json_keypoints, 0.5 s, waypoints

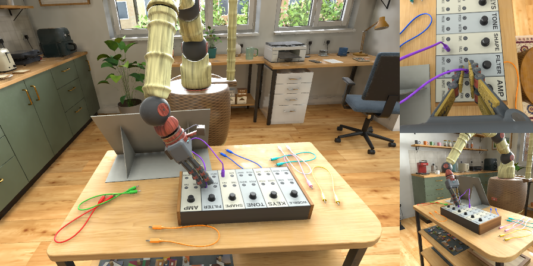R 636 9 94, -1 46 -89, 100 0 -1, 11. Base. Camera 1210 -8 576, -88 1 -48, 3 100 -4
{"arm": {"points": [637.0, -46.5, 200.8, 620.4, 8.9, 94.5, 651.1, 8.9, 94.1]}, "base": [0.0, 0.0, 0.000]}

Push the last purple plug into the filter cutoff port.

{"arm": {"points": [636.4, -46.5, 191.0, 621.7, 9.4, 85.0, 648.4, 9.4, 84.6]}, "base": [0.0, 0.1, 0.000]}
